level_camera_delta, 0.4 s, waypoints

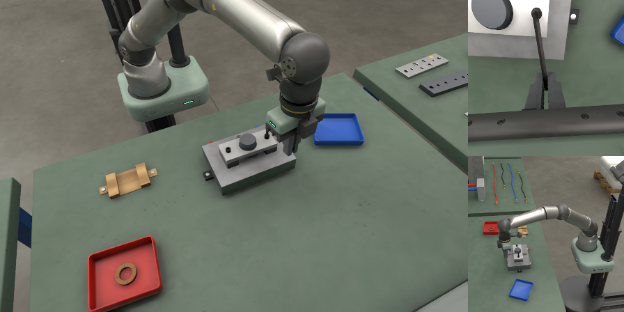R 108 478 410, 1 100 1, 85 -2 52, 5. Camera 1443, -3 77 63, 100 4 0

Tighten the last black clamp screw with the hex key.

R481498491499517502495
